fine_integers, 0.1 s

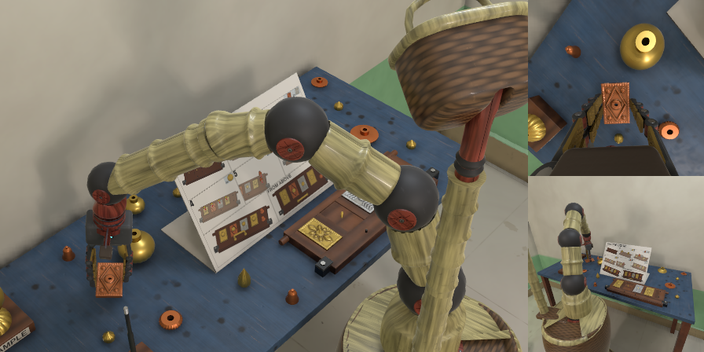R 667 212 69, 11 5 -99, -79 -60 -12, 55. Base. Camera -198 1003 1422, 38 -62 -69, -85 -52 1
66668,21221,6896,-27260,13604,-1245,5491,0,0,0

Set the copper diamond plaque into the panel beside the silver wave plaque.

62413,19122,8454,-26844,12358,-2679,4532,6,3,1
